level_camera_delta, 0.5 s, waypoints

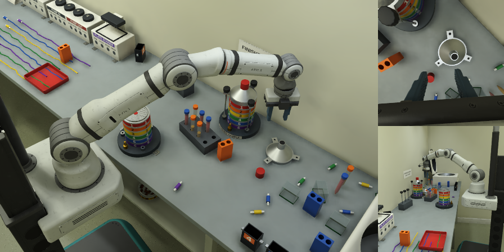R 320 996 997, 0 100 0, 100 0 5, 49. Base. Camera 1203, 0 72 69, 100 0 0

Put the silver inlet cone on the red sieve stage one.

R542615496501491499500 B500500500
